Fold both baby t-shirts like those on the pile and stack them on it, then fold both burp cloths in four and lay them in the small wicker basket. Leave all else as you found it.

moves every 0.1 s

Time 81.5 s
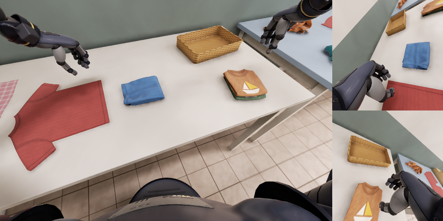C555 R593564368500600500518500598047t515516624i521578625m504578625r488578621l473580610e628555286 L425574349500600500451500413030t515476624i521431625m504431625r487431622l472428609e369544264 E495555

R487501502499504500500t500505500i500495500m500495500r500495500l500496500
R486502502499505500500t500504500i500496500m500496500r500496500l500497500
R484502501500506500500
R482502501500506500500t500503500m500498500
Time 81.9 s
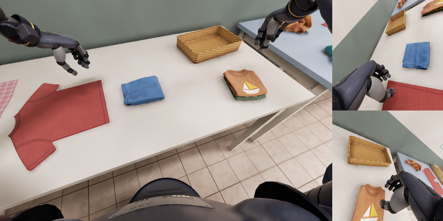C555 R586565369500600499525501597034t515521624i521570625m504570625r488570621l472573610e625555290 L425574349500600500451500413030t515476624i521431625m504431625r487431622l472428609e369544264 E495555

R480503501499507500500
R478504502499508500500t501509498i500496499m500498499
R476504502499508500500t500501500i500499500m500499500
R474505501498509501500t500506499i500497500m500498500
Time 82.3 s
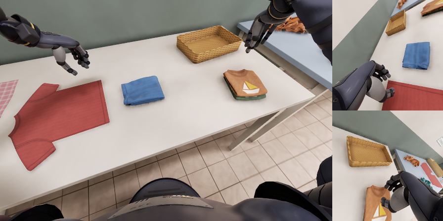C555 R577567370500600498536502593026t516527623i521567625m504568625r488569621l472573610e619556297 L425574349500600500451500413030t515476624i521431625m504431625r487431622l472428609e369544264 E495555

R473506501498509501500t499497501i500502501m500501501e483496518
R472506501499510501500e486488515
R470507501499510501500e485483515
R468507500498510501500e481484517
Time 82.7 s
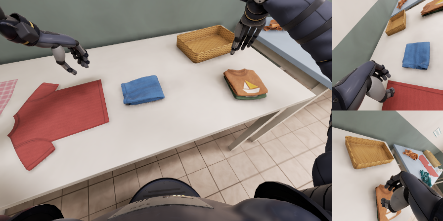C555 R564569370498600496550505586029t515525624i521569626m504569625r488569621l472572610e612551305 L425574349500600500451500413030t515476624i521431625m504431625r487431622l472428609e369544264 E495555

R466508500498511501500e478484517 Le499496498
R466510500498511501500e476482517
R465510499498512501500e475484516
R463509498498512502500e472484516
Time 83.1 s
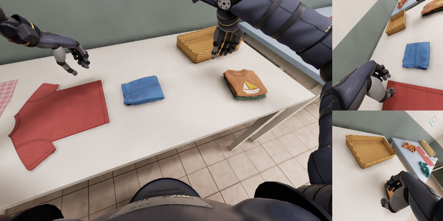C555 R549574370495600494564508576030t515524624i521569626m504569625r488569621l472572610e601544312 L425574349500600500451500413030t515476624i521431625m504431625r487431622l472428609e369544264 E495555

R459511497498513503500e467480516
R456513497498514503500e463479515
R453515496497515503500e458480514
R451516495497515503500e455481512
